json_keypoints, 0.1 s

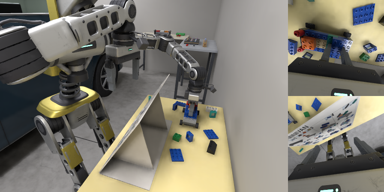R 340 -36 321, 0 0 -100, 0 -100 0, 110. L 483 321 70, 0 0 -100, 26 -97 1, 30. Base. Camera 676 -440 532, -48 75 -45, 84 55 3
{"right": {"points": [339.6, -35.8, 440.9, 339.7, 29.3, 321.0, 339.6, -100.7, 320.9]}, "left": {"points": [482.1, 321.1, 189.7, 489.1, 296.2, 69.9, 476.0, 344.9, 69.6]}, "base": [0.0, 0.0, 0.000]}

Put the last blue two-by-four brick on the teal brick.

{"right": {"points": [339.8, -35.7, 441.1, 339.9, 29.4, 321.1, 339.7, -100.6, 321.0]}, "left": {"points": [482.4, 321.4, 188.7, 487.4, 302.9, 68.7, 477.3, 339.9, 68.7]}, "base": [0.0, -0.1, 0.000]}
